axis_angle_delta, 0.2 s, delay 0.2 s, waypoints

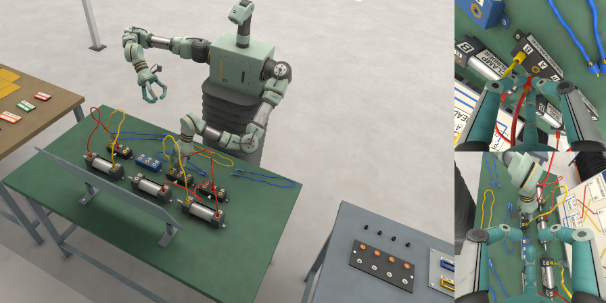R 410 -240 352, 33 69 -64, 90 -43 0, 27, tips 0 -22 132, 19 11 132, -18 11 132. L 518 -73 95, 37 -6 -93, -89 26 -37, 9, tips 0 10 145, 13 -7 146, -11 -5 146. Base. Camera 1346 515 1234, -65 -27 -71, -44 90 6

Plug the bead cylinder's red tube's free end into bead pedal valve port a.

right position: -0.1 0.0 -0.1; rotation: 0.61 0.79 0.07 0.1; gripper: 2.8; thumb: 0.0 0.0 0.1; index: 0.0 0.1 0.1; middle: 0.0 0.0 0.0
left position: 0.1 0.2 0.0; gripper: 2.4; thumb: 0.0 -2.3 -1.6; index: -3.2 1.8 -2.7; middle: 3.2 1.7 -2.8
base: 0.0 0.1 0.0
